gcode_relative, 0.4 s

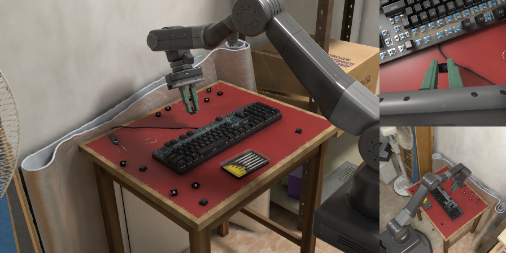R 659 45 64, -45 15 -88, 31 95 1, 16. Base. Camera -246 918 710, 63 -60 -49, -71 -71 -5

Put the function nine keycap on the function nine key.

G91 G1 X-25.4 Y-3.1 Z3.7 A-0.1 B0.3 C-29.5 S12.7
